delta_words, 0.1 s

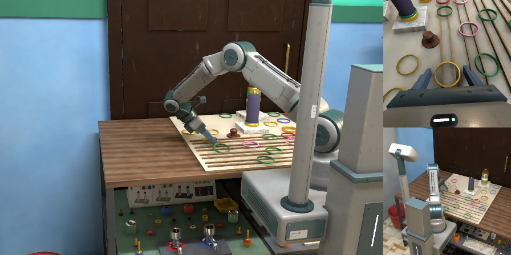R 94 570 1628, 68 71 18, 24 1 -97, 79. Base. Camera 599, 1 31 95, 100 -3 0

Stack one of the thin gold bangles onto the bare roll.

R right 0 close 19 B500500500
